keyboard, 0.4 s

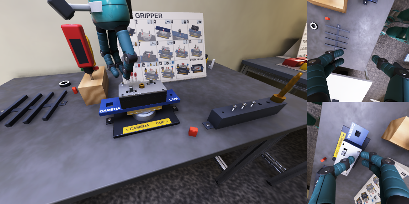R -76 98 248, 3 100 -1, -70 3 72, 14, tips 0 -16 145, 12 14 145, -12 16 146. L -328 -46 137, 1 100 0, 47 0 -88, 66, tips 0 42 142, 12 -41 143, -12 -41 142. Base. Head 0 38. Camera 232, 0 61 79, 100 0 0

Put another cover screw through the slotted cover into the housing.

R> d89 r16 s10 q1 j1 z2 L> x1
